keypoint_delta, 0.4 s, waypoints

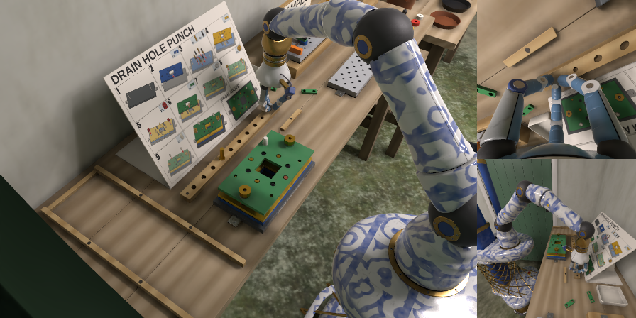R 105 745 872, 0 100 0, -100 0 9, 9, tips 0 -14 146, 10 5 146, -10 6 146. Base. Camera 768, 2 75 67, 100 -2 0

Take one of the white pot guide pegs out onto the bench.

R499502500493500501511500499t500505498i494496497m506496497 B500500500
